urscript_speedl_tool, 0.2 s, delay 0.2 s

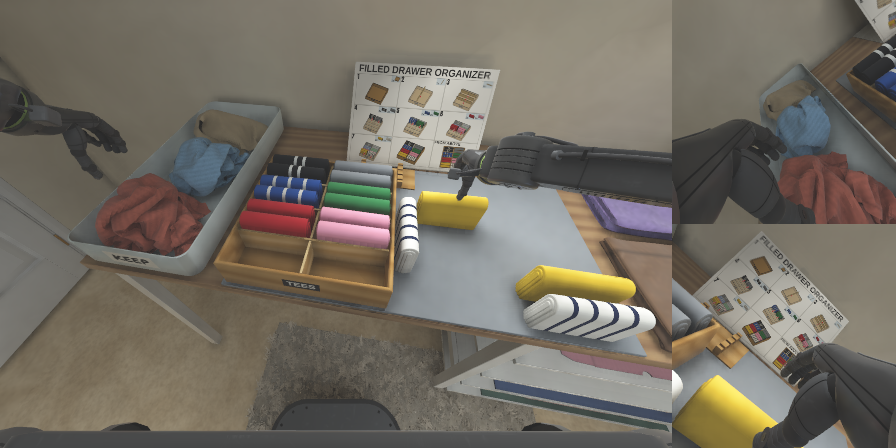R 283 387 444, 4 98 21, 16 -21 96, 64, tips 13 1 105, 18 77 106, 3 78 106, -11 77 102, -23 78 90. L -421 285 389, 0 100 0, 0 0 -100, 63, tips 13 -1 104, 17 -77 105, 3 -77 105, -11 -77 102, -22 -76 91. Base. Head 0 50. Camera 546, 0 77 64, 100 0 0

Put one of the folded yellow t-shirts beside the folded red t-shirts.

speedl(in_tool([-0.001, -0.001, 0.004, 0.00, 0.00, 0.00]), a=5) # right
rq_move(54) # right
set_thumb([0.000, 0.000, 0.000]) # right
set_index([0.000, 0.000, 0.000]) # right
set_middle([0.000, 0.000, 0.000]) # right
set_ring([0.000, 0.000, 0.000]) # right
set_little([0.000, 0.000, 0.000]) # right
speedl(in_tool([-0.002, 0.000, 0.001, 0.00, 0.00, 0.00]), a=5) # left
rq_move(54) # left
set_thumb([0.000, 0.000, 0.000]) # left
set_index([0.000, 0.000, 0.000]) # left
set_middle([0.000, 0.000, 0.000]) # left
set_ring([0.000, 0.000, 0.000]) # left
set_little([0.000, 0.000, 0.000]) # left
set_base([0.000, 0.000, 0.00])
set_head([0.00, 0.00])
